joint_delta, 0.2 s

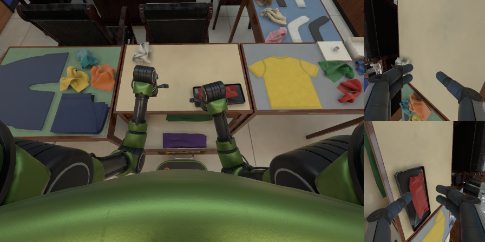R joints -18 -4 123 -2 -113 16, 505 -122 947, 72 0 -69, 69 1 72, 46, tips 0 -32 146, 12 31 147, -12 31 147. L joints -10 6 110 -1 -111 10, 583 149 942, 71 1 -71, -71 0 -71, 46, tips 0 32 145, 12 -31 147, -12 -31 147. Torso joints 659. Base. Head 0 69. Camera 85 -2 1639, 36 0 -93, 0 -100 0

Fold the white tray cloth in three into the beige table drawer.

R501500500500500499500t500500500i500500500m500500500 L499500500500499500501t500500500i500500500m500500500 B547528500
